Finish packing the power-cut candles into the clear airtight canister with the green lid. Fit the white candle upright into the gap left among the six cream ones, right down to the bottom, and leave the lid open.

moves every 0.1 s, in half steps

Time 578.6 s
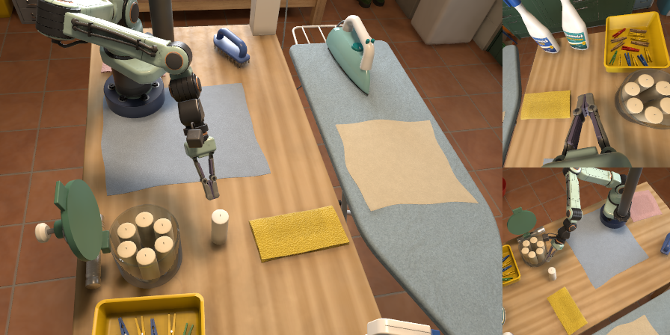C554 R498668356527574439409500459004e427612405

R521584523500502500540
R520578520500502500540
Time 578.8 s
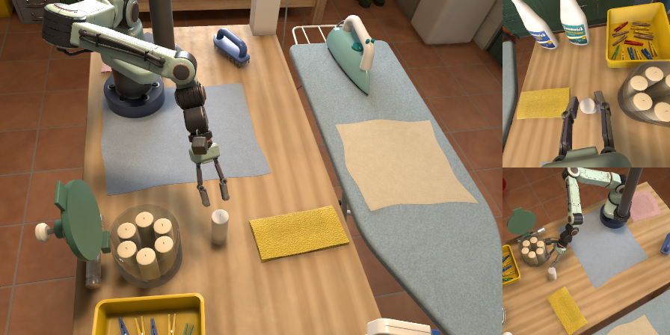C554 R499673357527574438408500460029e430615403

R514560516500502500523
R507534507
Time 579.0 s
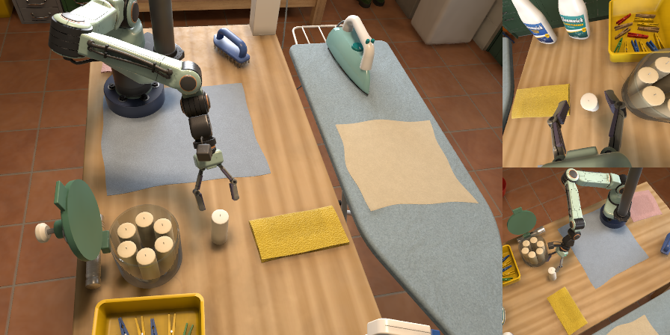C554 R501681359527574438408500461062e432618402

R502516504
hold
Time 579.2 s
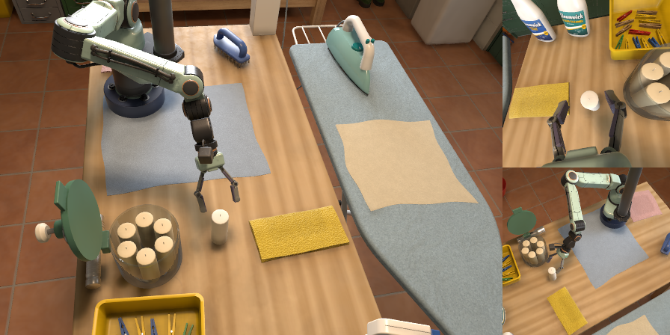C554 R501683360526574438408500461062e433619401

hold
hold
R502512494
